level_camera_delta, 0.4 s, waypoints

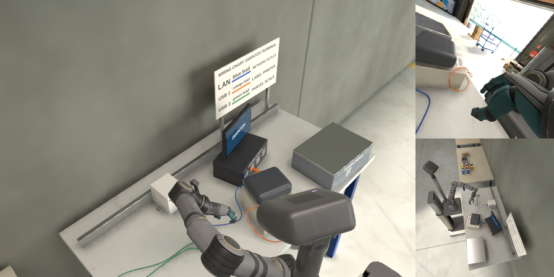R 15 1049 814, 21 95 21, 95 -15 -29, 34, tips 13 16 104, 18 63 106, 3 63 105. Base. Camera 1219, -3 64 77, 100 4 0

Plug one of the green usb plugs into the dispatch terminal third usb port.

R378627518516545498500t500499500i500500500m500499500
